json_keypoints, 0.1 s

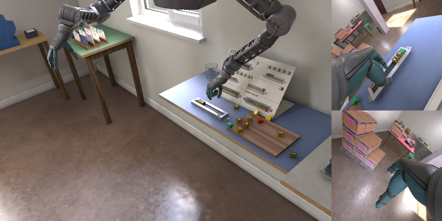R 583 -254 430, 0 0 -100, 100 0 0, 96, tips 15 -12 123, 21 106 124, 4 106 125, -13 107 122. L 6 179 62, 0 0 -100, -82 57 0, 19, tips 15 -23 124, 15 -71 125, 6 -44 74, -10 -40 66. Base. Camera 1063 957 891, -54 -63 -56, -68 72 -14
{"right": {"points": [583.3, -253.8, 550.3, 525.4, -253.8, 430.2, 641.4, -253.8, 430.3], "thumb": [14.9, -12.0, 123.1], "index": [21.1, 105.6, 124.2], "middle": [3.9, 106.3, 125.3], "ring": [-12.5, 106.7, 121.6]}, "left": {"points": [5.2, 179.6, 181.6, -10.5, 190.4, 61.6, 21.7, 168.2, 61.7], "thumb": [14.9, -23.2, 123.9], "index": [15.3, -71.1, 125.0], "middle": [6.2, -43.6, 73.6], "ring": [-9.9, -40.4, 65.8]}, "base": [0.0, 0.0, 0.000]}

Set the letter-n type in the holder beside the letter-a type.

{"right": {"points": [583.1, -254.0, 550.2, 525.1, -254.1, 430.2, 641.1, -254.1, 430.2]}, "left": {"points": [-20.2, 229.9, 180.6, -31.2, 245.4, 60.6, -8.7, 213.7, 60.7], "thumb": [15.0, -23.0, 123.9], "index": [15.2, -69.9, 124.9], "middle": [6.1, -43.5, 74.4], "ring": [-9.9, -40.4, 65.9]}}
